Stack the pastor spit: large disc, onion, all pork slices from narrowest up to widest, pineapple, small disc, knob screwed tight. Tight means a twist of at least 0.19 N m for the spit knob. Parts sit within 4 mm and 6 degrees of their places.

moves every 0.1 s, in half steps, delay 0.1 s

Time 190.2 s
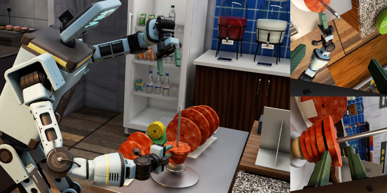C518 R536679624554502584501400502033e431670567 L531598650511582444552447433110e496587744

R461502515459486522500
R455500528453484527500
R450500536449484528500
R444500543447486529500
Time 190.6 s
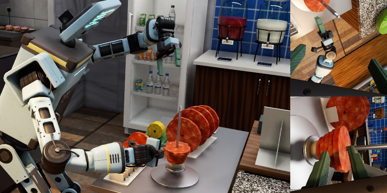C518 R528679626544534583514406531033e432656554 L531598650511582444552447433110e496587744

R443500546445490528500
R444498548445492528500
R445498550444496526500
R444498548443500524500
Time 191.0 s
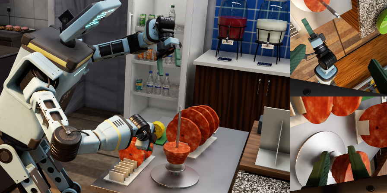C518 R516679636527572564528431567033e443641552 L531598650511582444552447433110e496587744

R442496548441502525500e592464563
R442496548441502525500e596464583
R444496548445502524500e592468598
R454494541455500521500
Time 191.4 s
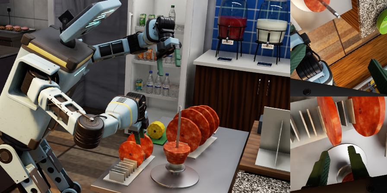C518 R504678647513596526538471588033e461634565 L531598650511582444552447433110e496587744

R466496532467500519500
R479496518481500510500
hold
R498500501
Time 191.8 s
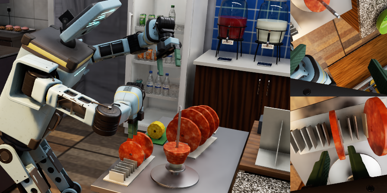C518 R496677654501600500540500592033e473630580 L531598650511582444552447433110e496587744

hold
hold
hold
hold
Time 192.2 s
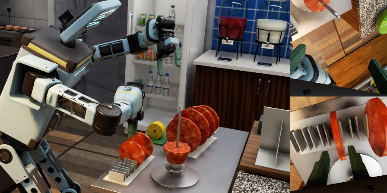C518 R496677654500600500540500592033e473630581 L531598650511582444552447433110e496587744

R501502502
hold
R500500500
hold
hold
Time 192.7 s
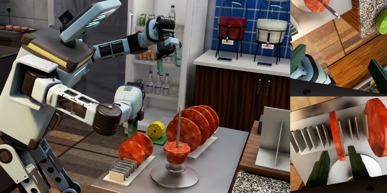C518 R496677654500600500540500592033e473630581 L531598650511582444552447433110e496587744

R498526501
R498550501
R500556500
R500544500
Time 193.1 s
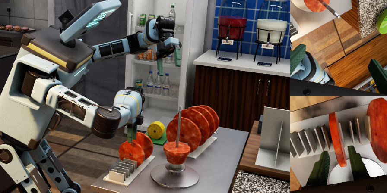C518 R496684654500600500540500592033e472633581 L531598650511582444552447433110e496587744

R500526500
hold
hold
R500500500500500500468
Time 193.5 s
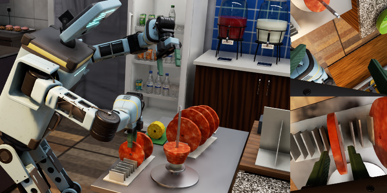C518 R496689654500600500540500592033e471636581 L531598650511582444552447433110e496587744

hold
hold
hold
hold
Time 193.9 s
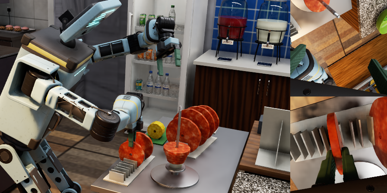C518 R496689654500600500540500592013e471636581 L531598650511582444552447433110e496587744

hold
R500472500
R500442500e509468496
R503432503507502497500e505462487
R507434501516502491500e493476473
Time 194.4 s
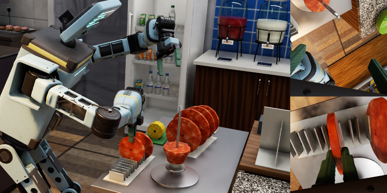C518 R496679654501600501540499592013e472631580 L531598650511582444552447433110e496587744

R520420502536502482500e475484447
R532402497550504479500
R540390492557504476500
R545388487558504473500
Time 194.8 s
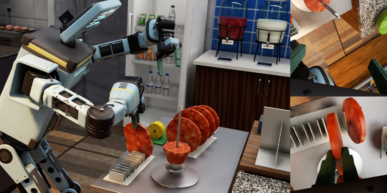C518 R501662654514595528540468586013e467629571 L531598650511582444552447433110e496588744

R549390483557506471500
R552394480557508471500
R556400474557508471500e444514454
R560408468555510470500
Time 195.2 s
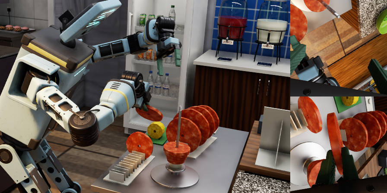C518 R512639649534569564532428561013e455630557 L531598650511582444552447433110e496587744

R565420459554514468500
R569438453553516467500
R573464447550520465500
R575492442547522467500
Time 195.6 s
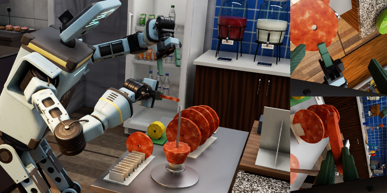C518 R527623640553529580515404524013e445636551 L531598650511582444552447433110e496587744

R563520449535518474500
R547534463523512484500
R524524481512508493500
R507508495
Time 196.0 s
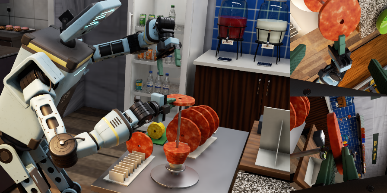C518 R539627630565501576501400500013e439651555 L531598650511582444552447433110e496587744

hold
hold
R498516501
R498534501
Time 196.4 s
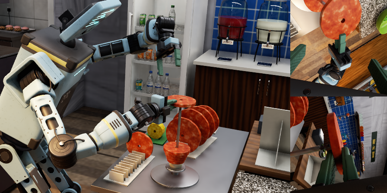C518 R539628630565501576500400500013e438652555 L531598650511582444552447433110e496587744

R498542501
R500546500501500497500
R502566499
R501584502e479546528
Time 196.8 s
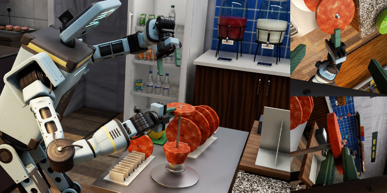C518 R539638630565500576500400500013e435657557 L531598650511582444552447433110e496587744

R500596500
R500602500
R501602502
R501598502
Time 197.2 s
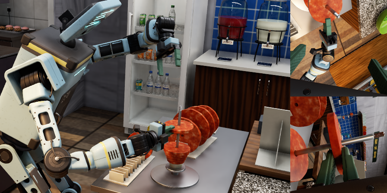C518 R539663630565500576500400500013e429672569 L531598650511582444552447433110e496587744

R500578500
R500556500498500501514
R500526500498500501507
R500508500
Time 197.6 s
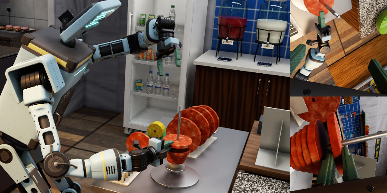C518 R539675630565500576500400500020e427677574 L531598650511582444552447433110e496587744

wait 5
R500498500
hold
hold
hold
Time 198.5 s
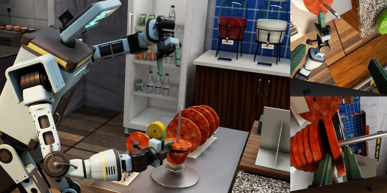C518 R539675630565500576500400500020e427677575 L531598650511582444552447433110e496587744

R486500482 L488530512506508493460
R470498465501500502540 L474564522514518487460
R466490462503500507540e468486461 L461590532522528484460
R471476469506498515540e480474452 L453604537527534482460
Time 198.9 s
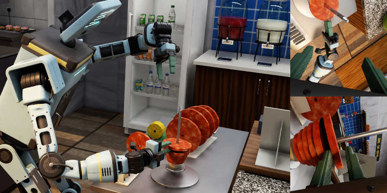C518 R535675625565501576501400500031e424676572 L528607653511585448543449425079e496590748

R477444473511496526540e493450433 L451616543529536481461
R481412476515494535540e505424420 L453614542527538482500
R482392477515494539540 L453612542527538482500
R482388479513496540529 L453614542527538482500
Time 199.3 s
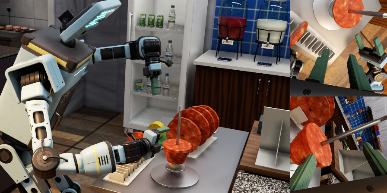C518 R530660619562508578522403492089e422666558 L517632662512592464512462408033e497598756

R482384479514500542500 L453614542529538481500e499528522
R485386480514502542500 L454610541526536480500e498522512
R485386480514502542500 L454610541527536482500
R485384480512504543500 L456606540526536485500
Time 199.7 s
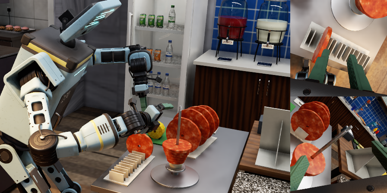C518 R526631614557521579555418482110e426639542 L506660672520596481477485404033e496607761

R486386482511506545500 L462590534523530488500
R488386481511510545500 L472566525518522492500
R487386479511512547500 L484536513509512496500
R485388480509512546500 L495512504
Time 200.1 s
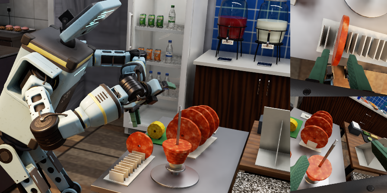C518 R523609611554532578575439473110e429627540 L500675677524597489461500408033e496611760

R487406486508512540500
R491430489506510530500e525456507
R495462493503506516500e512472503
Re503490501
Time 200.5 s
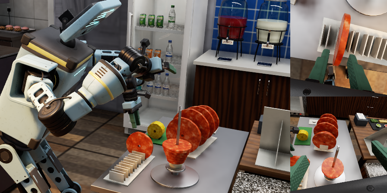C518 R520591608550542576586463464110e436615541 L500675678524597489460500408033e496612760

hold
hold
hold
hold
L500512496
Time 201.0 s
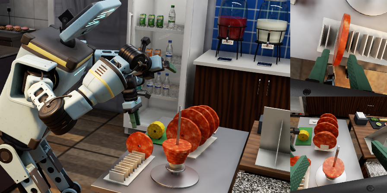C518 R520591607550543575586463464110e437614541 L500675677524597489460500408033e496612760

L501526491
L505538491
L508542492
L508540494
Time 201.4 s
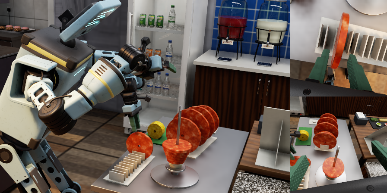C518 R520591607550543575586463464110e437614541 L500680676524597489460500408033e496615759

L507532497
L504518498
hold
hold
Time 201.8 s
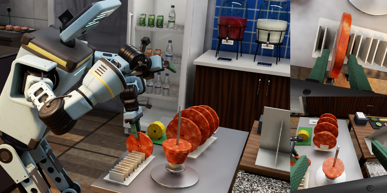C518 R520591607550543575586463464110e437614541 L502687675524597489460500408033e496619757

L500500500502500499468
hold
L500500500500500500500
hold
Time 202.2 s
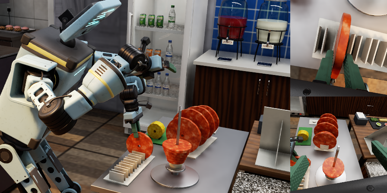C518 R520591607550543575586463464110e437614541 L502687675524597490460500408013e496619757

hold
hold
L500470500
L502440499498500501500
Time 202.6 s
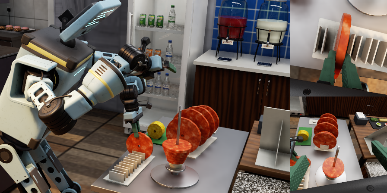C518 R520591607550543575586463464110e437614541 L502685675524597490460500408013e497618757

L503428492486498504500
L501434487473496509500
L501426471454496515500
L507420466442496516500
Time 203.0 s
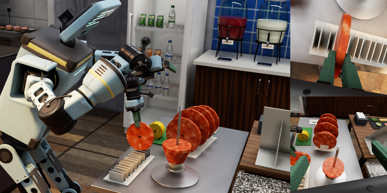C518 R520591607550543575586463464110e437614541 L502671673519595477462486408013e496613762

L512408458435498517500e475512565
L518398451435498515500
L528392444433498511500
L539392444432496509500
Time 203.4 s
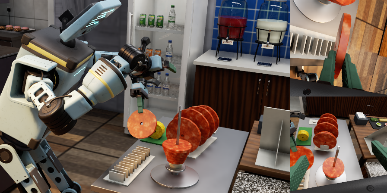C518 R520591608550543575586463464110e437614541 L505651663509576436468441426013e491616775

L555394446433492507500
L569400447434486504500
L581420450436476503500e500544480
L587442459440470506500
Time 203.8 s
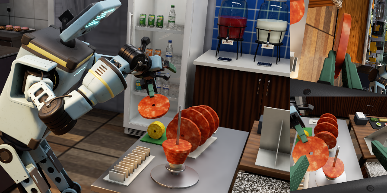C518 R520591608550543575586463464110e437614541 L518629652513537408476411461013e489624776

L580470473448466511500e491580465
L572498485457464516500e478612453
L558518497467466519500e465624448
L544526505476472519500e458608453
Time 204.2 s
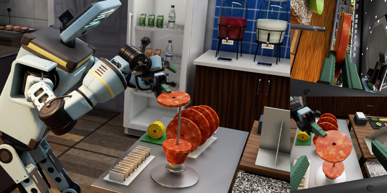C518 R520591607550543575586463464110e437614541 L535624647536505407491401491013e487641769

L525520507486484513500e470564471
L507508501493494505500e488522488
hold
R500500500
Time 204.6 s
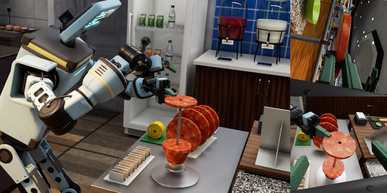C518 R520591608550543575586463464110e437614541 L540627648545500411500400500013e482655762

hold
L500500500
L501506502
L502520504
L502534504
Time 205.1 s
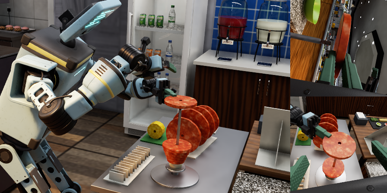C518 R520591607550543575586463464110e437614541 L540628648545500411500400500013e482655762

L501540502
L500548500
L500564500
L501580502
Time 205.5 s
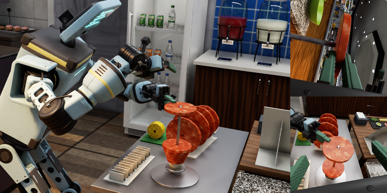C518 R520591607550543575586463464110e437614541 L540637649545500411500400500013e479658763

L501594502
L501600502
L499598503
L499586503
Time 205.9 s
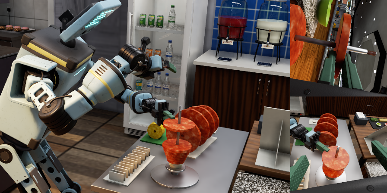C518 R520591608550543575586463464110e437614541 L540657649545500411500400500013e476661765

L500568500
L500542500500500500514
L500518500500500500507
hold
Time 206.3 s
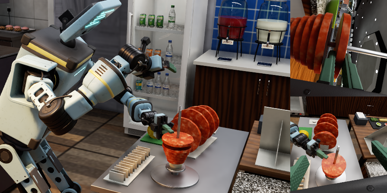C518 R520591608550543575586463464110e437614541 L540672649545500411500400500025e476662764

hold
hold
hold
L488500523
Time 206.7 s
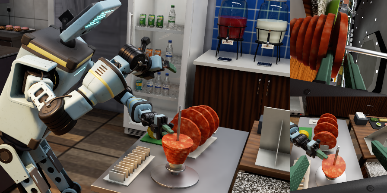C518 R520591607550543575586463464110e437614541 L540672649545500411500400500020e476662764

L478500546499498503512
L479498563500496515500
L485494576500492530500
L495490596498488546500
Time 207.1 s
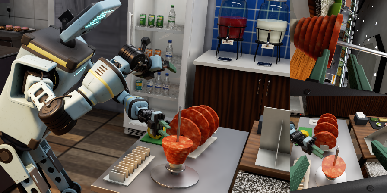C518 R520591608550543575586463464110e437614541 L537672659547504412508400500032e471663772

L505488613496482558500e451492573
L511486623495478561500
L515486626495474561500
L518488625495472559500
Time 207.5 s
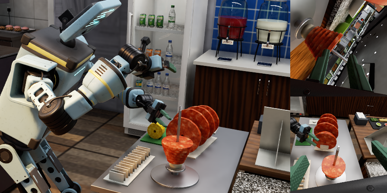C518 R520591608550543575586463464110e437614541 L538670685554523419548413507032e460662788

L522488628491468556500
L526490628490464554500
L530492626490462552500
L536496626489460550500
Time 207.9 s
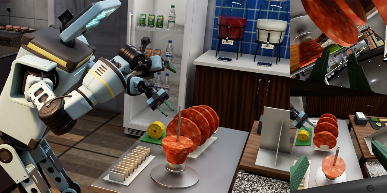C518 R520591607550543575586463464110e437614541 L543667713558542431576441528032e453654801

L542498624489456546500
L549502620488454544500e500464522
L556508615488452542500
L565518607487448540500
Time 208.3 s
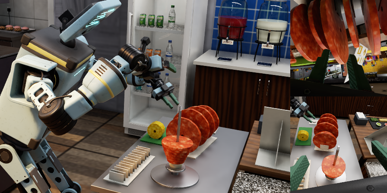C518 R520591607550543575586463464110e437614541 L552668740561558446577473558032e451645807

L572526593487448536500
L568530569491454530500
L555528542494466522500
L532516519496480510500
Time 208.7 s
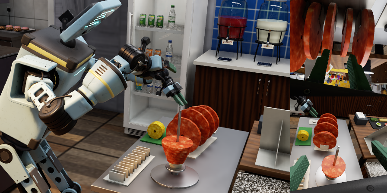C518 R520591608550543575586463464110e437614541 L566673758561569461555498583032e458644803

hold
L500500500
hold
L504504498
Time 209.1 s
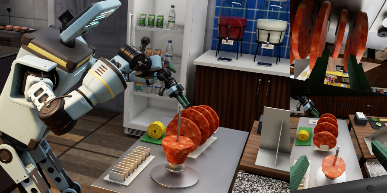C518 R520591608550543575586463464110e437614541 L569674759561570464551500586032e461645801

L514520492
L525538483
L536548478
L542548476
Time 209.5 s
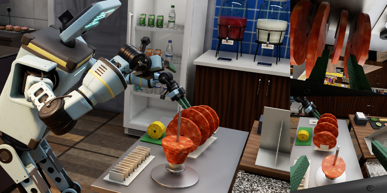C518 R520591608550543575586463464110e437614541 L572680757561571464551500586032e463647798

L537540480
L528532484
L516518491502498499500
hold
